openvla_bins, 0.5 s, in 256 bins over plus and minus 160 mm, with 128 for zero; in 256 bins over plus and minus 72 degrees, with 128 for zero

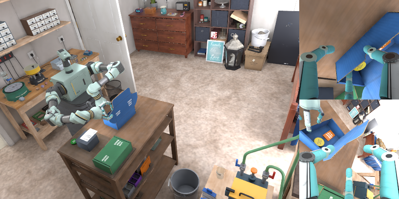R -294 75 1566, 55 -15 82, 81 -13 -57, 78, tips 0 -47 146, 41 23 147, -40 23 146. L -351 109 1861, 41 79 45, 73 -59 36, 78, tips 0 47 147, 41 -23 147, -41 -23 147. Base. Camera 2053, -13 -79 -60

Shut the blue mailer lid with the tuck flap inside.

132 129 129 128 128 128 140 128 128 128 128 128 128 128 128 128 128 128 128 128 128 128 139 128 127 127 128 128 128 128 128 128 128 128 128
